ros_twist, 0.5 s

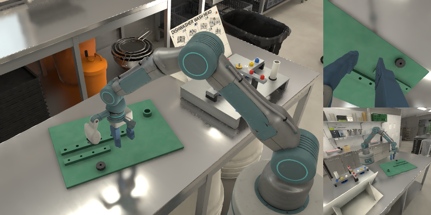R 499 405 90, -1 1 -100, -30 95 2, 48. Base. Camera -402 640 1041, 69 -32 -64, -42 -91 1

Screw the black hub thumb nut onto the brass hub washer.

twist: {linear: {x: -0.054, y: 0.193, z: -0.041}, angular: {x: -0.05, y: -0.02, z: 0.43}}
gripper: {position: 0.048}
cmd_vel: {linear: {x: 0.000, y: 0.000}, angular: {z: 0.000}}
